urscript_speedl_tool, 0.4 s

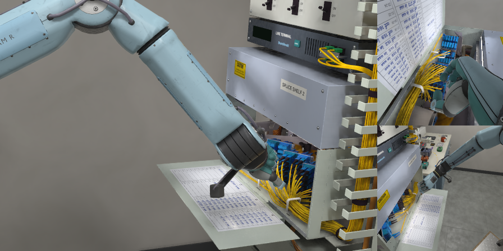R 221 451 1082, 75 60 27, -34 0 94, 12, tips 18 28 107, 17 66 108, 7 44 74, -10 40 66, -22 39 60. Camera 1485, 1 29 96, 100 -5 0

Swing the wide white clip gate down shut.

halt
